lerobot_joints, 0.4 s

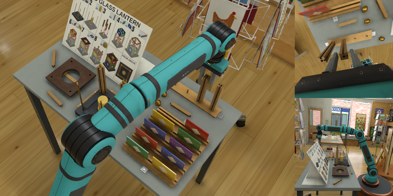R joints 9 21 69 0 90 -8, 863 -121 166, 0 0 -100, 2 100 0, 37. Camera 78 -397 1172, 46 32 -83, 62 -78 4
{"j1.pos": 8.6, "j2.pos": 21.3, "j3.pos": 68.8, "j4.pos": -0.1, "j5.pos": 89.6, "j6.pos": -7.6, "grip.pos": 34}

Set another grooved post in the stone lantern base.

{"j1.pos": 8.6, "j2.pos": 21.1, "j3.pos": 70.8, "j4.pos": -0.1, "j5.pos": 87.8, "j6.pos": -8.0, "grip.pos": 34}
